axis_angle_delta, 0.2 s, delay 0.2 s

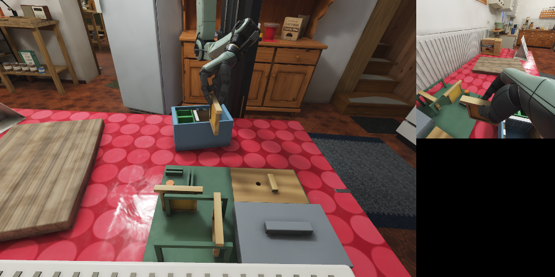R 271 416 259, 21 52 -83, 92 -40 -2, 3, tips 19 41 148, 22 72 149, 8 54 76, -14 52 68. Base. Camera 600 904 539, -43 -67 -60, -86 50 5

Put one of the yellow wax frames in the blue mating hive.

position: -7.0 -8.7 0.4; rotation: 0.08 0.40 0.91 2.3; gripper: 0.0; thumb: 0.2 1.8 -0.6; index: 0.2 -1.6 -0.6; middle: 0.0 0.0 0.0; ring: 0.0 0.0 0.0
base: 0.0 0.0 0.0
